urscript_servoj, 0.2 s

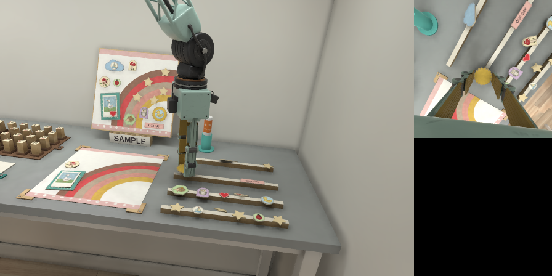R joints 49 44 100 0 36 18, 552 -608 55, 0 0 -100, -92 -39 0, 56. Torso joints 121. Camera -198 -687 464, 92 3 -39, 6 -99 8
servoj([0.8619, 0.7673, 1.7374, -0.0003, 0.6307, 0.3087])
rq_move(174)
set_torso([0.121])

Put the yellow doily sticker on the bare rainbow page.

servoj([0.8560, 0.7198, 1.8053, -0.0006, 0.6141, 0.3149])
rq_move(180)
